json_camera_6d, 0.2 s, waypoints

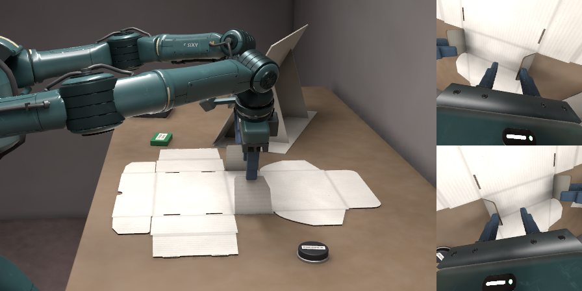R 62 36 1209, -2 78 62, -5 -62 78, 47. L 51 -13 1364, 3 100 -4, -6 4 100, 47. Base. Camera 500, 0 -95 -31
{"right": {"position": [0.062, 0.036, 1.209], "rotation": [-0.998, 0.015, -0.055, -0.052, -0.620, 0.783], "gripper": 0.047}, "left": {"position": [0.051, -0.013, 1.364], "rotation": [-0.997, 0.031, -0.065, -0.064, 0.038, 0.997], "gripper": 0.047}, "base": [0.000, 0.000, 0.000]}

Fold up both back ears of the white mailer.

{"right": {"position": [0.061, 0.074, 1.244], "rotation": [-0.998, 0.013, -0.056, -0.050, -0.668, 0.742], "gripper": 0.034}, "left": {"position": [0.053, 0.037, 1.359], "rotation": [-0.997, 0.025, -0.067, -0.064, 0.108, 0.992], "gripper": 0.033}, "base": [0.000, 0.000, 0.001]}
